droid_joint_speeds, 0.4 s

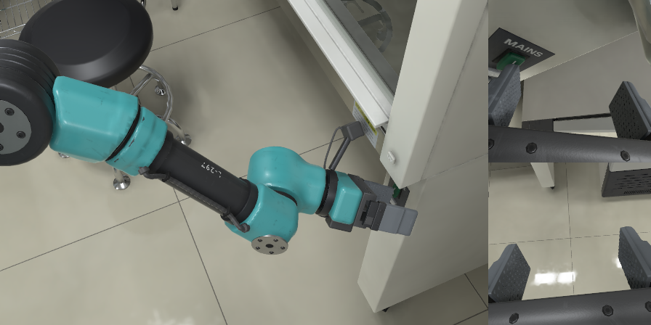R joints -23 56 134 18 -56 153, 518 -34 784, 72 26 -64, 39 -92 6, 94. L joints 7 85 52 -21 -28 38, 951 255 682, 94 -16 -31, 9 -75 66, 94. Camera 765 -130 1444, -4 54 -84, 100 -4 -8

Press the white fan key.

[0.00, 0.00, 0.00, 0.00, 0.00, 0.00, 0.00, 0.03, 0.13, -0.07, -0.02, -0.06, 0.00, 0.00]
